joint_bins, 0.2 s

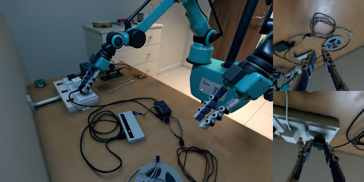R joints 8 48 127 0 48 -5, 820 -281 88, 66 -8 -75, 7 100 -5, 35. L joints 11 26 123 22 69 -49, 657 209 156, 41 -28 -87, 56 83 0, 22. Torso joints 45. Camera 989 329 429, -52 -67 -53, -79 61 1

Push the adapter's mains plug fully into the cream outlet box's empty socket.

128 130 130 128 128 128 57 128 128 128 128 128 128 48 128
